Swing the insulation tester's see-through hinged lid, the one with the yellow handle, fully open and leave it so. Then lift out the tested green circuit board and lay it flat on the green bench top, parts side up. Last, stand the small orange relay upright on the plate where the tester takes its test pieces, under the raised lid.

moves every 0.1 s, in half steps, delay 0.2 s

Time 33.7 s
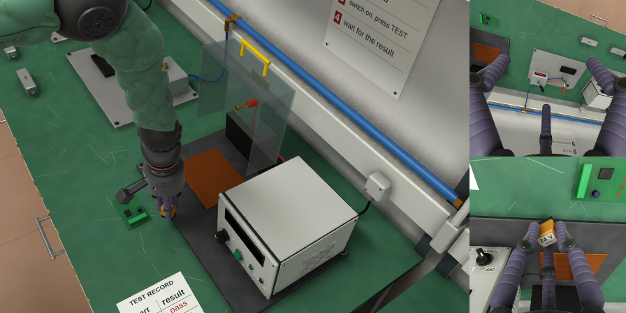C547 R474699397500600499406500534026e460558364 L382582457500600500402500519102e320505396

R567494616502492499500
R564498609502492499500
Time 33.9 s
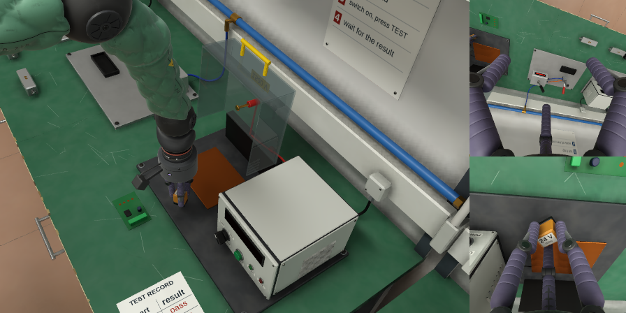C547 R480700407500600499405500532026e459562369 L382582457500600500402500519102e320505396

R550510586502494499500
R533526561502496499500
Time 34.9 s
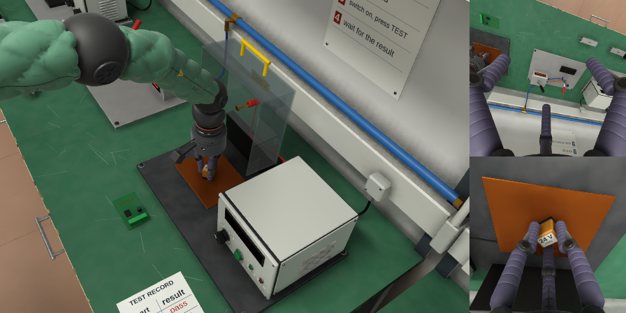C547 R493706431500600500404500527030e453586379 L382582457500600500402500519102e320505396

hold
hold
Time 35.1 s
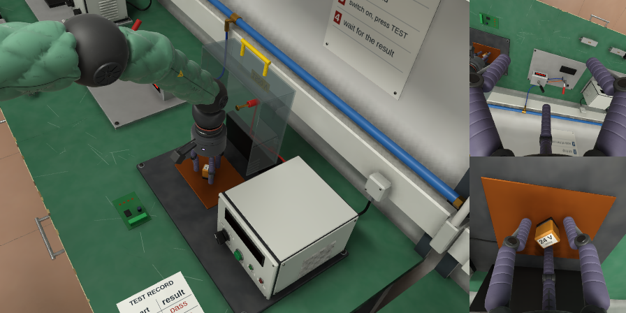C547 R493707431500600500404500527050e453586379 L382582457500600500402500519102e320505396

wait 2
R497472497
R492448494502500499504
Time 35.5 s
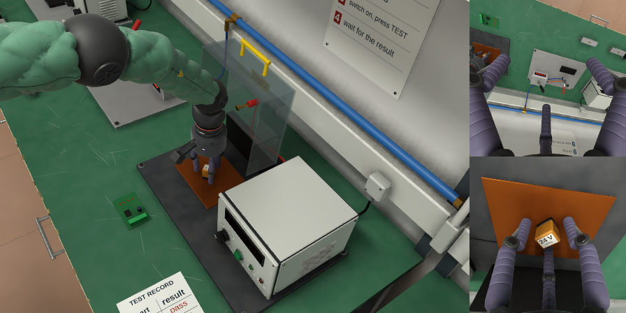C547 R493707431500600500404500527050e453586379 L382582457500600500402500519102e320505396

R480420486
R461412473500500500515
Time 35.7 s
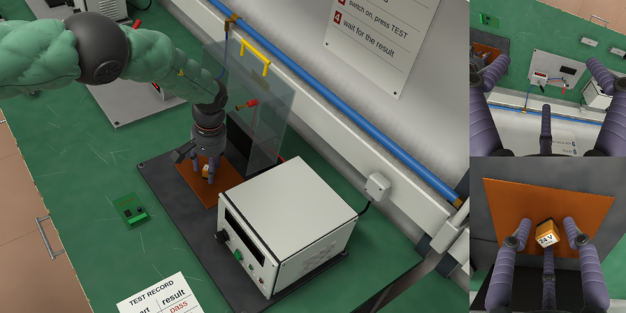C547 R493705430500600500404500527050e454585379 L382582457500600500402500519102e320505396

R437420457
R417434442498500501521
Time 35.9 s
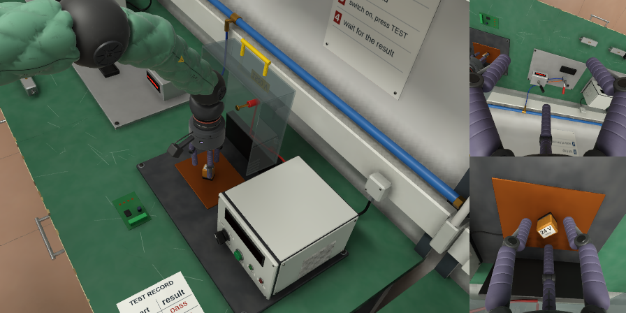C547 R492698429500600500404500527051e455578378 L382582457500600500402500519102e320505396

R402446431
R398450429500500500513
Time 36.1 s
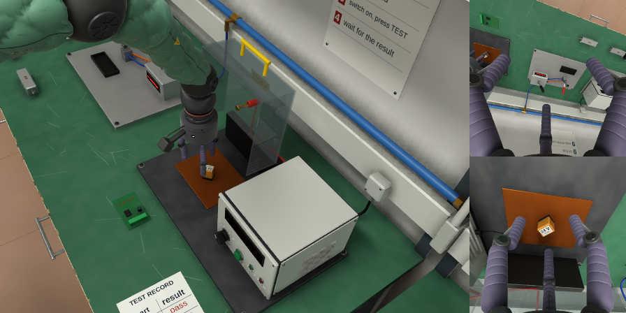C547 R487692426501600500404500527068e455567377 L382582457500600500402500519102e320505396

R402452431
R410456438498500501507e490426482
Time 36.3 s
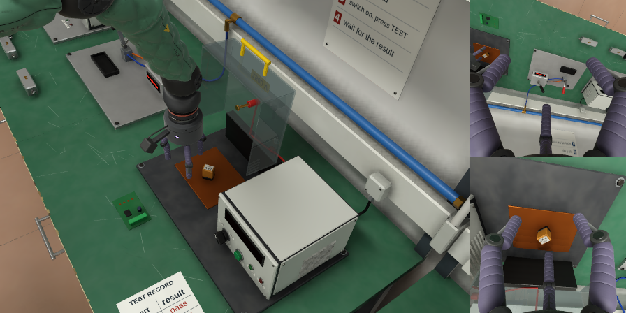C547 R478687420500600500404500527078e455557374 L382582457500600500402500519102e320505396

R425464449e488446486
R439472460e489462491
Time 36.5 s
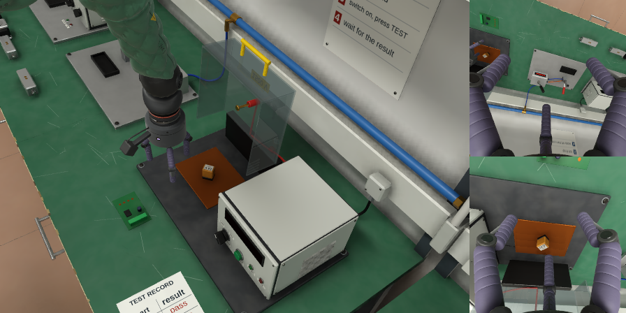C547 R470683414501600501404501527088e454549372 L382582457500600500402500519102e320505396

R462482474
hold
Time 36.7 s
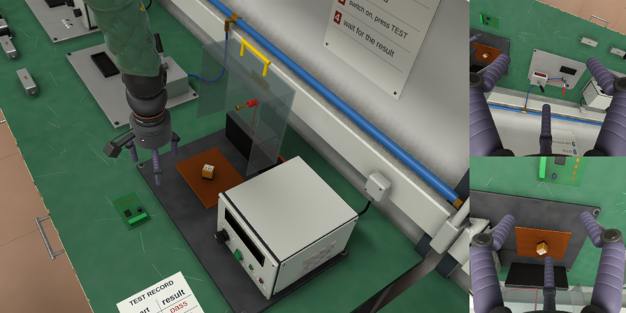C547 R464681410500600500404500527090e453543370 L382582457500600500402500519102e320505396

hold
hold
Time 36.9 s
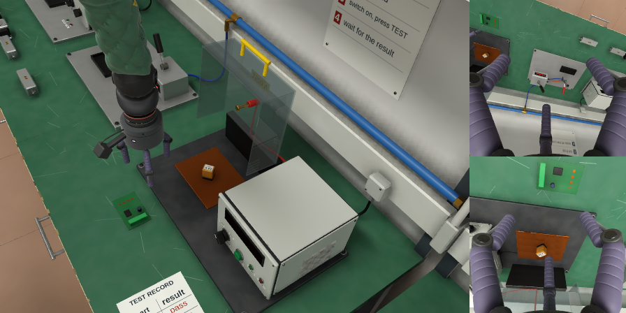C547 R461679408500600500404500527090e452540369 L382582457500600500402500519102e320505396

hold
hold
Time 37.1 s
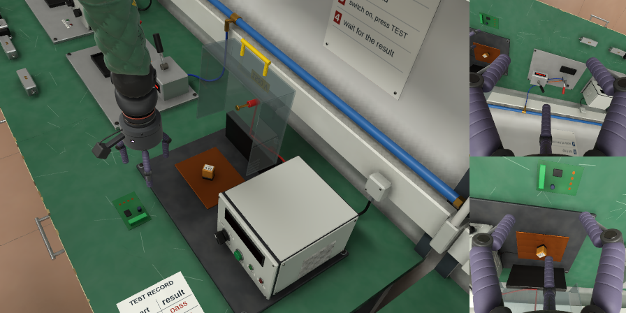C547 R461679408500600500404500527090e452540369 L382582457500600500402500519102e320505396

hold
hold
